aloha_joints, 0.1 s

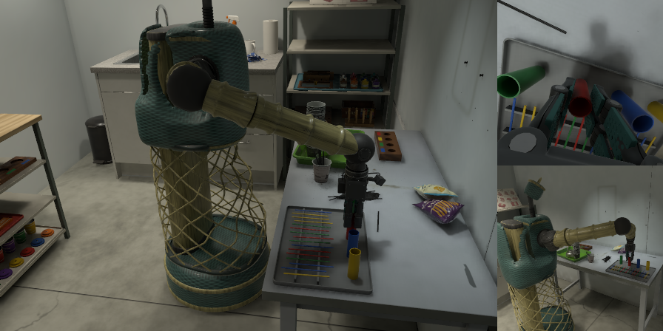R joints 118 58 42 99 -78 -65 19, 737 -453 79, 1 0 -100, 23 -97 0, 26. Torso joints 592. Base. Camera 874 -1502 778, -37 82 -45, 92 39 -4
[2.059, 1.020, 0.739, 1.720, -1.368, -1.135, 0.324, 0.23, 0.592, 0.000, 0.000, 0.000]

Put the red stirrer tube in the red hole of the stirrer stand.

[2.093, 1.032, 0.740, 1.739, -1.363, -1.163, 0.328, 0.23, 0.592, 0.000, 0.000, 0.000]
